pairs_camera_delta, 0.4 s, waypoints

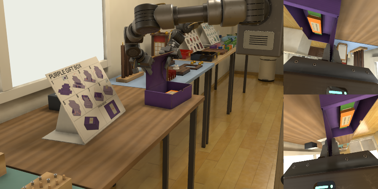R 124 -152 1921, -37 85 -39, 85 14 -51, 9. L 36 -115 1787, 38 52 77, -84 -15 52, 7. Base. Camera 546, 0 -96 -27

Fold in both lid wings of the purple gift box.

R: position x=+24 y=-5 z=+14 rotation rx=+1.7 ry=+3.2 rz=-0.1 grip=+40 | L: position x=-4 y=+7 z=-27 rotation rx=-1.7 ry=-3.5 rz=+0.0 grip=+29 | base forward=+0 left=+0 turn_left=+0.0
